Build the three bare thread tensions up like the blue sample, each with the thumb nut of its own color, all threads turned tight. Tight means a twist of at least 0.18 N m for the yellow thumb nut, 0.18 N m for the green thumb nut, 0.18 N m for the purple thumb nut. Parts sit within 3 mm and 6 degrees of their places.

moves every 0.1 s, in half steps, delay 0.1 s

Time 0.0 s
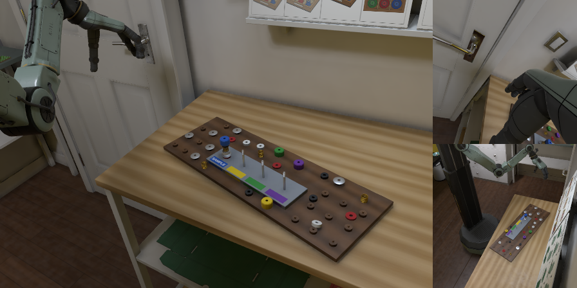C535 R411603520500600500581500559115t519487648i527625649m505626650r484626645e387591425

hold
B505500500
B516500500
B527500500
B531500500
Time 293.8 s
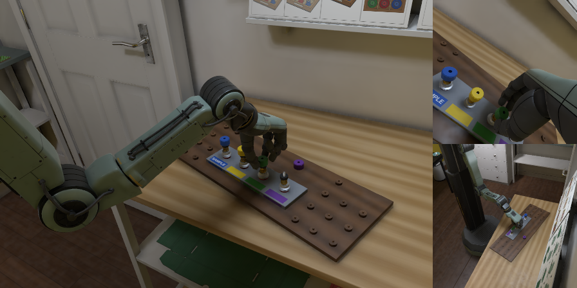C535 R511647438501600500568500574028t519532648i531580650m508580650r487549579e418612377

R500500500501432502500
R502500499501428502500
R502500499500424500500
R502500499498422501500
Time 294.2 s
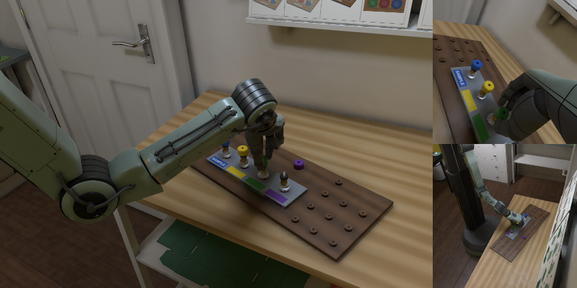C535 R511647438501600500521500598028t520532648i531580650m508580650r487549579e428609378

R500500500499416503500
R500498500499414503500
R500498500498414501500
R500498500498416501500
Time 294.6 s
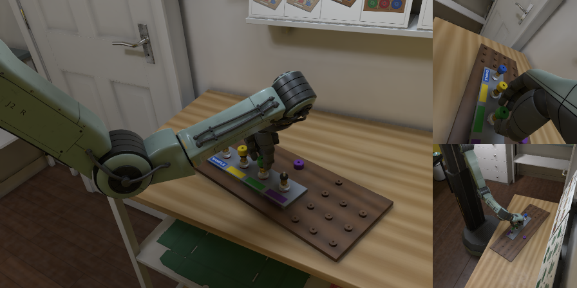C535 R511647438501600500459500591028t520532648i531580650m508580650r487549579e445600383

R500498500499440503500
R500498500499476503500
hold
Rm500499500
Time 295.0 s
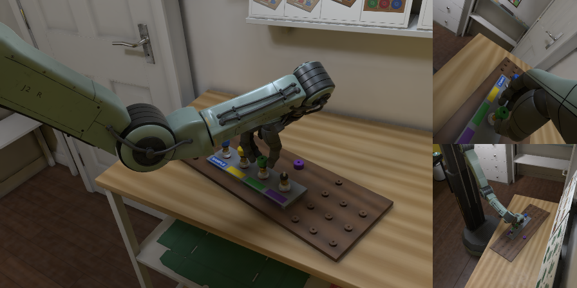C535 R511647438500600500430499571028t520532648i531580650m508580650r487549579e456591389

Rt500503500i500497500m500495500
Rt500504500i500496500
Rt500504500i500496500m500495499
Rt500499500i500496500m500500499
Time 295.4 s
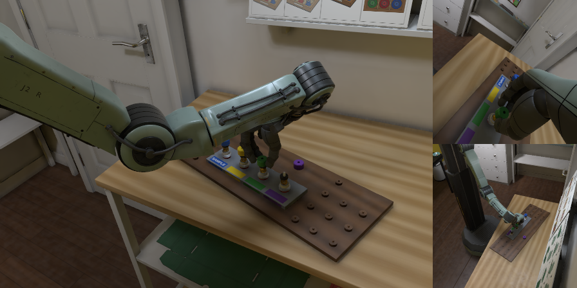C535 R511646438500600500430500572023t520535649i531577650m508577650r487549579e456591389

Ri500496500
R500500500t500508498i499498499m500495498r500500499
Rt501519495i498493498m500490497r500500496
hold
R500500500500526500500t502519494i499491497m500490496r500500496
